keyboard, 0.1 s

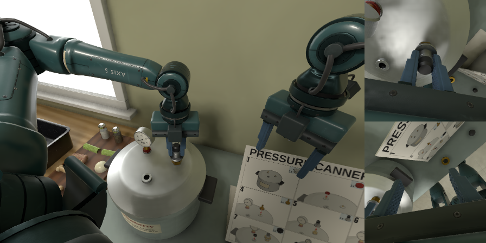R 196 260 220, 0 100 0, 60 0 -80, 75. L -16 350 317, 0 100 1, 100 0 0, 21. Base. Head 35 38. Camera 1417, 0 61 79, 100 0 0

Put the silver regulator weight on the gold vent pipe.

L> f2 x8
